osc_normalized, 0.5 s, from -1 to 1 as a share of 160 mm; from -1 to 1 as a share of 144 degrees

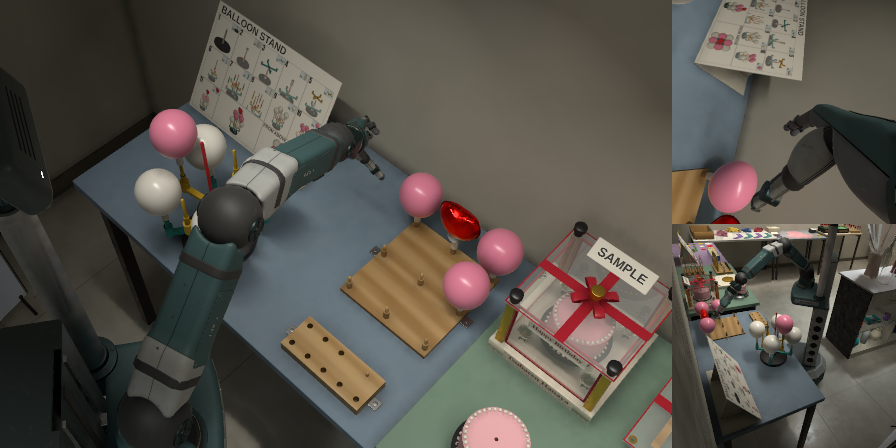R 538 556 275, 57 -3 -82, 4 100 0, 96, tips 15 -13 123, 21 104 125, 4 107 125. Base. Camera 243 -533 1597, 11 57 -82, 98 -18 1

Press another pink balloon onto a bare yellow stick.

[0.548, -0.114, -0.387, 0.001, -0.001, -0.041, -1.00, 0.000, 0.000, 0.000, 0.000, 0.000, 0.000, 0.000, 0.000, 0.000, 0.000, 0.000, 0.000]
